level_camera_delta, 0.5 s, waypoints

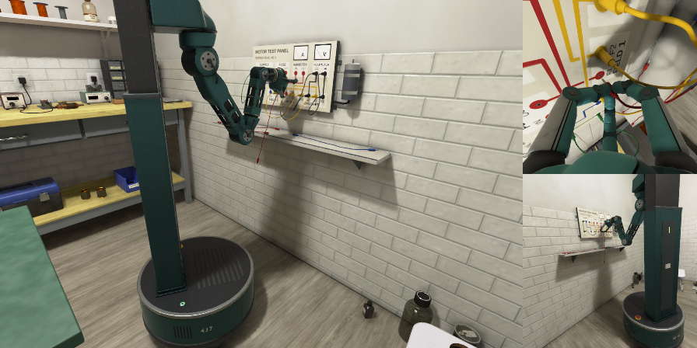R 105 117 1426, 27 58 77, -73 65 -23, 6, tips 0 -7 149, 11 6 152, -12 7 152. Base. Camera 1133, 0 37 93, 100 -1 0

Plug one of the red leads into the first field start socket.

R507500506498500502494t500502499i489494494m510494495 B500500500
